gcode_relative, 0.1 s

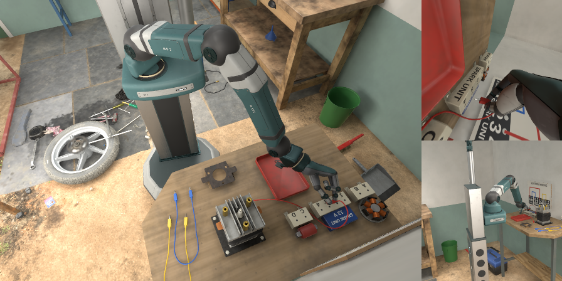R 621 511 898, 89 8 -45, -5 100 8, 0, tips 11 38 124, 16 57 126, 6 45 63. Base. Camera 824 123 1631, -57 6 -82, 18 98 -5

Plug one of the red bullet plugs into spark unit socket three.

G91 G1 X2.1 Y2.4 Z-1.2 A-0.1 B0.2 C-0.1 S0.0
M100 (thumb) 0.4 -1.5 1.0
M100 (index) -0.5 1.4 1.1
